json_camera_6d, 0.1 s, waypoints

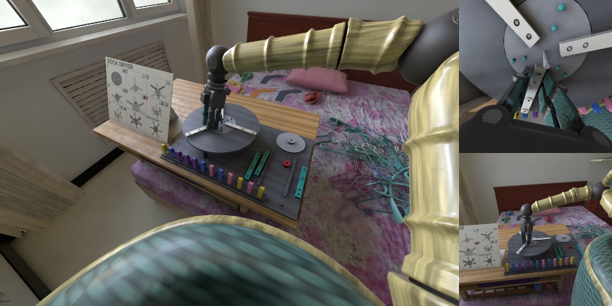R -80 -126 643, -20 73 65, 52 65 -56, 26. Camera 523, 0 -65 -76
{"arm": {"position": [-0.080, -0.126, 0.643], "rotation": [0.831, -0.224, 0.509, 0.518, 0.647, -0.560], "gripper": 0.026}}

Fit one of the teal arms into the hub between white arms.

{"arm": {"position": [-0.064, -0.160, 0.607], "rotation": [0.824, -0.235, 0.516, 0.530, 0.641, -0.555], "gripper": 0.026}}
